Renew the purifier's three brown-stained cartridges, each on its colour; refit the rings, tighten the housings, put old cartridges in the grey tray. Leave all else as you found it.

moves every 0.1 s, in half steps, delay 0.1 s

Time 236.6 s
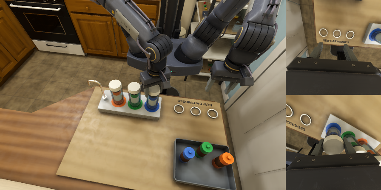C554 R512627340500600500407500464056e459538390 L573613333500600500401500516064e602522398

R500500503500606500500
R500500503500610500500
R500500503500610500500
R500500503500610500500
R500500503500612500500
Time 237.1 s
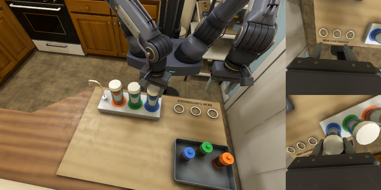C554 R511627340500600500416500554056e465534393 L573613333500600500401500516064e602522398

R501500501500610500500
R501500501500612500500
R501500501500608500500
R501500501500610500500
R501500501500610500500
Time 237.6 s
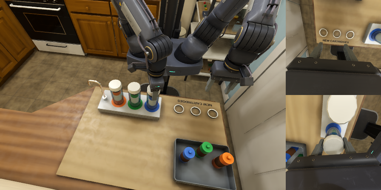C554 R511627341500600500499500600056e471530396 L573613333500600500401500516064e602522398

R501500501500610500500
R500500500500608500500
R500500500500610500500
R500500500500610500500
R500500500500612500500
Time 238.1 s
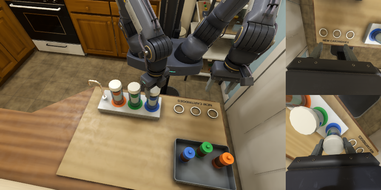C554 R511627341500600500583500556056e478528398 L573613333500600500401500516064e602522398

R500500500500610500500
R500500500500610500500
R500500500500610500500
R500500500500610500500
R500500500500612500500
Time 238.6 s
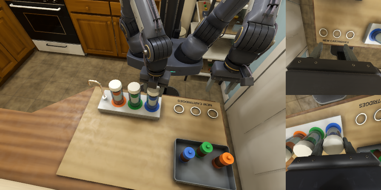C554 R512628341500600500592500462056e486526401 L573613333500600500401500516064e602522398

R500500500500612500500
R500500500500610500500e546498510
R499500501500608500500
R499500501500612500500
R499500501500610500500
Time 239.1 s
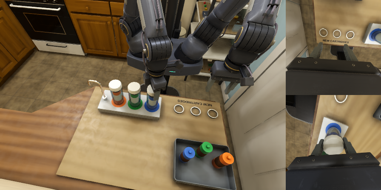C554 R512628341500600500519500402056e496525404 L573613333500600500401500516064e602522398

R499500501500610500500
R499500501500610500500
R499500501500610500500
R499500501500612500500
R499500501500604500500
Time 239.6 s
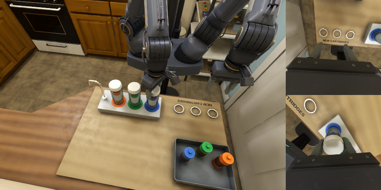C554 R512628340500600500428500430056e507526406 L573613333500600500401500516064e602522398

R499500501500568500500
hold
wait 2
R499500501500500500511
hold
hold
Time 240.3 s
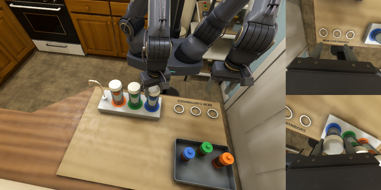C554 R512628340500600500407500464056e513528407 L573613333500600500401500516064e602522398

hold
hold
hold
R500498503500476500500
R500498503500434500500
R499498501500402500500
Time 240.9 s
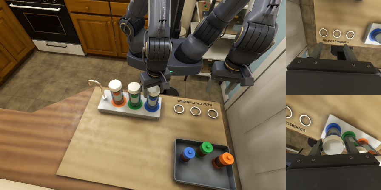C554 R512628340500600500409500458067e513528407 L573613333500600500401500516064e602522398

R497498503500392500500
R499498504500392500500
R500498503500388500500
R499498501500388500500
R499500501500392500500
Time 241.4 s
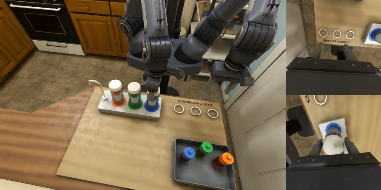C554 R512628341500600500480500402067e501525405 L573613333500600500401500516064e602522398

R499500501500390500500
R500500503500390500500
R500498503500392500500
R500498503500388500500
R499498501500388500500
